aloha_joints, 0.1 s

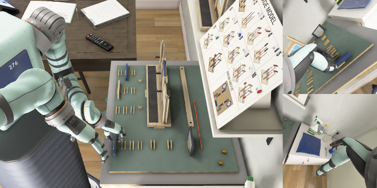R joints 120 55 -88 117 -124 91 -117, 430 -56 453, 0 0 -100, 100 0 0, 81, tips 13 -10 103, 18 89 104, 3 90 105. L joints -11 12 -31 123 5 -106 92, 307 189 57, 0 0 -100, -84 -54 0, 22, tips 13 -22 104, 18 -56 106, 3 -57 105. Torso joints 339. Base. Camera 746 -316 1106, -34 56 -76, 85 53 0
[-0.197, 0.212, -0.536, 2.154, 0.084, -1.845, 1.613, 0.27, 0.013, -0.022, 0.104, 0.018, -0.056, 0.106, 0.003, -0.057, 0.105, 2.101, 0.953, -1.542, 2.043, -2.168, 1.595, -2.037, 1.00, 0.013, -0.010, 0.103, 0.018, 0.089, 0.104, 0.003, 0.090, 0.105, 0.339, 0.000, 0.000, 0.000]

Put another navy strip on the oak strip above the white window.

[-0.183, 0.232, -0.555, 2.142, 0.099, -1.851, 1.648, 0.27, 0.013, -0.022, 0.104, 0.018, -0.056, 0.106, 0.003, -0.057, 0.105, 2.100, 0.952, -1.543, 2.044, -2.168, 1.595, -2.036, 1.00, 0.013, -0.010, 0.103, 0.018, 0.089, 0.104, 0.003, 0.090, 0.105, 0.340, 0.000, 0.000, 0.000]
